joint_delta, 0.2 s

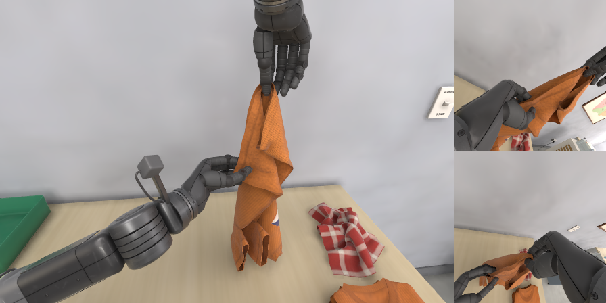R joints 151 16 -117 74 107 -93 76, 501 -121 497, 0 0 -100, 86 -51 0, 0, tips 16 46 122, 19 60 126, 4 53 125, -13 50 122, -27 52 110. L joints 64 29 -62 121 11 -43 145, 479 -88 343, 14 -99 -1, -99 -14 0, 1, tips 16 -45 119, 20 -60 123, 4 -61 123, -12 -62 121, -27 -64 109. Torso joints 275. Base. Head -6 26. Camera 112 -9 591, 87 -9 -49, -10 -99 1

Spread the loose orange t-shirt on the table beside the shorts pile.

R500500500500500500500501t502522489i500480492m501493497r500500500l500500500 L500498500497500501499499t502487494i500510497m500505499r500501500l500501500 B500500500
